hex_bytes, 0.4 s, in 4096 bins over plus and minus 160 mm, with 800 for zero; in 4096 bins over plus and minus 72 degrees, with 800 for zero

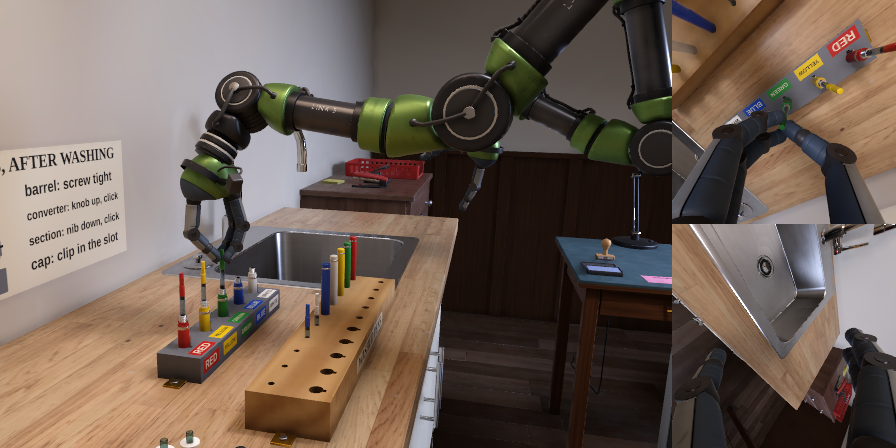R 260 164 1352, -56 70 45, -54 -72 44, 126, tips 0 -75 146, 12 74 147, -12 74 147. L -176 228 876, 10 100 1, -83 9 -56, 0, tips 0 6 144, 12 -7 146, -12 -3 145. Base. Camera 365, 0 20 98, 100 -2 0

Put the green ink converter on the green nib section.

8028028048008008000008008008008008008008008008008057FD814800800800FFF80086882480076E8338007BF80E800800800
